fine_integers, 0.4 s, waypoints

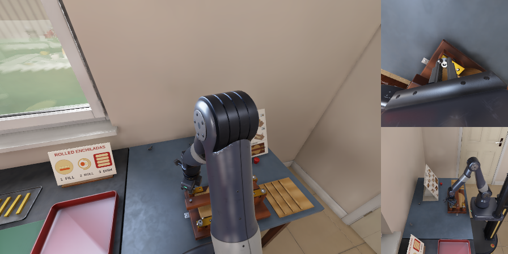R 394 34 891, -1 0 -100, 79 -62 0, 14. Base. Camera 24 132 1566, 76 -20 -61, -25 -97 0
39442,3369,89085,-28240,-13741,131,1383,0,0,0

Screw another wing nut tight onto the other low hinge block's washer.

39851,3528,90232,-28228,-13745,-39,2983,5,4,0
